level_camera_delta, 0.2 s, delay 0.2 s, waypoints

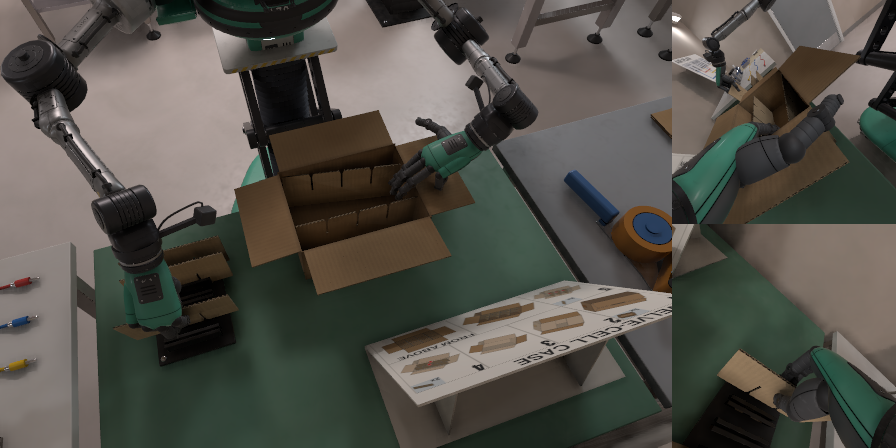R -269 703 250, -9 99 8, 26 10 -96, 0, tips 15 38 124, 23 51 125, 6 52 125, -10 43 56, -22 42 51. L 177 732 551, -13 99 -4, 95 14 29, 66, tips 115 -41 51, 23 -120 117, 4 -123 122, -14 -121 116, -17 -40 55. Base. Camera 812, -1 85 52, 100 1 0

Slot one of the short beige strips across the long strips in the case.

R502532498500500500500t501512496i499494498m500495497r500500500l500500500 L500501501500499500499t500500500i500500500m500501500r500501501l500500500 B500500500
